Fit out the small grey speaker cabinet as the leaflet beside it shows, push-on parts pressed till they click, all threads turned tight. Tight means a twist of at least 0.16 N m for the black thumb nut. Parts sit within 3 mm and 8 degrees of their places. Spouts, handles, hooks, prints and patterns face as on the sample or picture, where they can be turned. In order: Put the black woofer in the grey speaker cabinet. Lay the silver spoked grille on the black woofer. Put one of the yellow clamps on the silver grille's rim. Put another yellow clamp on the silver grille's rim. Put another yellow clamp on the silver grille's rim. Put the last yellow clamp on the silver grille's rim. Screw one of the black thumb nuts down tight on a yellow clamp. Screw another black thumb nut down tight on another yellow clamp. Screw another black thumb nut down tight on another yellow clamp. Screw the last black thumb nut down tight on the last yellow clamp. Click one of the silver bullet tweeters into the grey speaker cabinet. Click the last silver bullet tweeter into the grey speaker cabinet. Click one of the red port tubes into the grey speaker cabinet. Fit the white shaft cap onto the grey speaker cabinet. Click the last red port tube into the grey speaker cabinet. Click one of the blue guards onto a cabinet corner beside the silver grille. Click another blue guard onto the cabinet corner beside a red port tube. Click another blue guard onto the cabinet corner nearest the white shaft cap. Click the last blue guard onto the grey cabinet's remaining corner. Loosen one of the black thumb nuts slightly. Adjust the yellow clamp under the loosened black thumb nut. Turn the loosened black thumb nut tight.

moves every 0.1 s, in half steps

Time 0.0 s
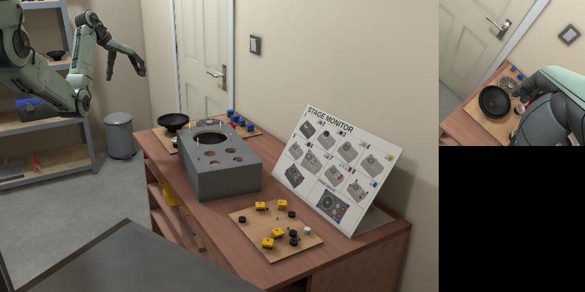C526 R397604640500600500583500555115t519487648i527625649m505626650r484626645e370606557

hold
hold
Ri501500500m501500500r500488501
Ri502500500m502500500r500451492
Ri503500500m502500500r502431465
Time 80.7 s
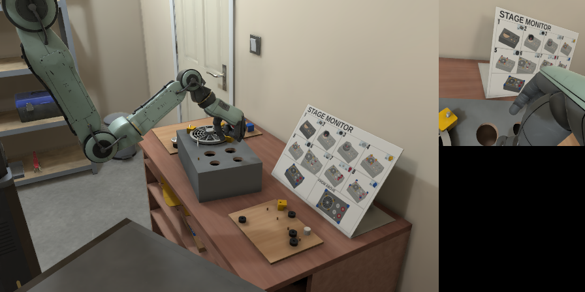C526 R507639551505598521597501475024t519527648i520586650m508552589r487549579e406619504

R532510459504536498500
R532510459504536498500
R532510459504536498500
R532510459504534498500
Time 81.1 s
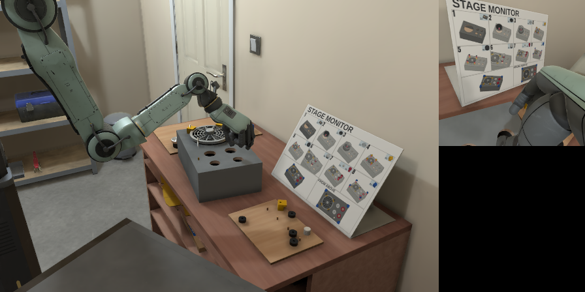C526 R515641542512597522586501449024t519527648i520586650m508552589r487549579e409618504

R532512459503536495500
R532512459503536495500
R533514462503536495500
R534516460502536497500
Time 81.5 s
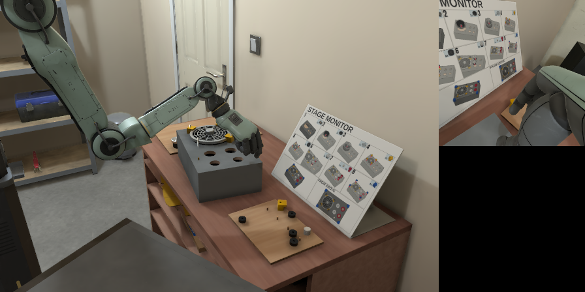C526 R523644533521596521569500428024t519527648i520586650m508552589r487549579e413617505

R532516459502536497500
R532516459503536495500
R532520459501536494500
R534522460501536494500
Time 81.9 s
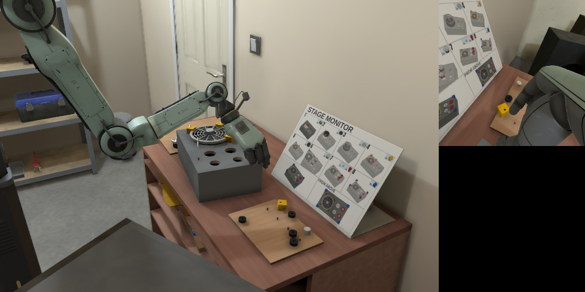C526 R530648524529594516547500412024t519527648i520586650m508552589r487549579e419614506

R534524460501536494500
R535526458500536496500
R534530460500536496500
R533536462501536494500
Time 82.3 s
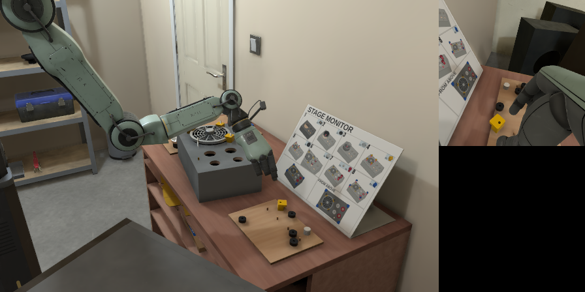C526 R538654514536593508521500402024t519527648i520586650m508552589r487549579e427610508

R530542462500536493500
R525548471499532494500
R520552479500530496500
R510546487499522497500
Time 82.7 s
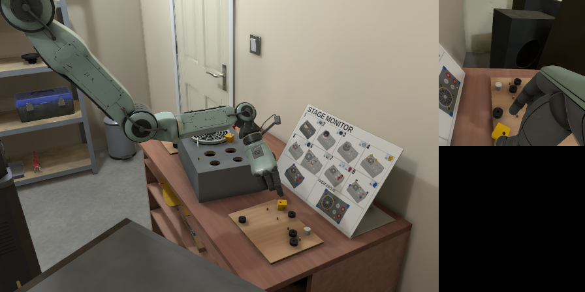C526 R544664507541591498496500400024t519527648i520586650m508552589r487549579e438604510

R502534497499514497500
R499518502
R497506501
hold
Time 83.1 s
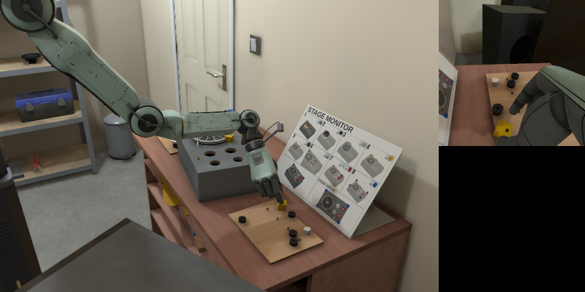C526 R545669507542591495489500401024t519527648i520586650m508552589r487549579e441602512

hold
R501510498
R501522498500502500500
R500526500
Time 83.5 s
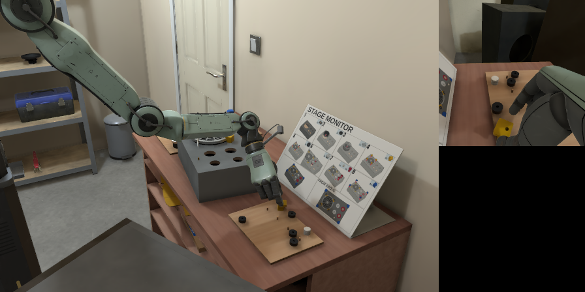C526 R545672506542591495489500401024t519527648i520586650m508552589r487549579e442601512

R500526500t501501500
R498524499t500503500i500497500
R498516499t500503500i500498500
R500508500t500500501i500501500
